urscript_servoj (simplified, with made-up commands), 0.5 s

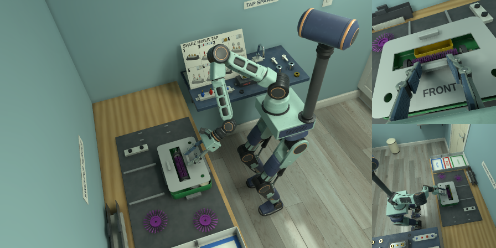R joints 30 54 54 135 32 -64 132, 565 103 122, 80 0 -59, 0 -100 0, 59. Torso joints 381. Base. Camera 726 1076 1490, -11 -66 -74, -95 28 -10
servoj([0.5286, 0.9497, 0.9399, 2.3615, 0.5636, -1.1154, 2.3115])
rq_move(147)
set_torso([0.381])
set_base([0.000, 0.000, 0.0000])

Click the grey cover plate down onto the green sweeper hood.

servoj([0.5245, 0.9599, 0.9337, 2.3694, 0.5541, -1.1299, 2.3198])
rq_move(166)
